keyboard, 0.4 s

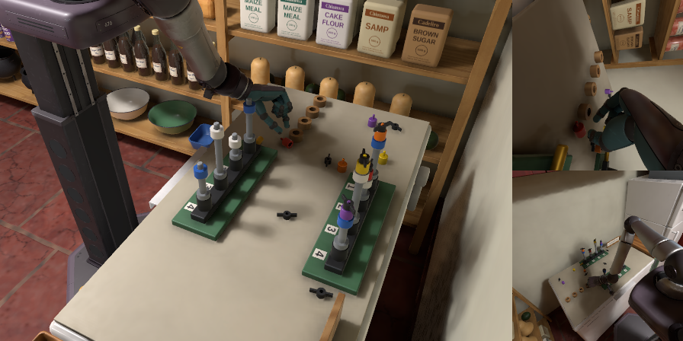R 66 674 944, 51 75 -42, 68 -5 73, 5, tips 15 33 125, 16 61 125, 6 44 74, -10 40 66, -21 39 60. Base. Camera 739, 0 66 75, 100 0 0

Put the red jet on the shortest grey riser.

> f1
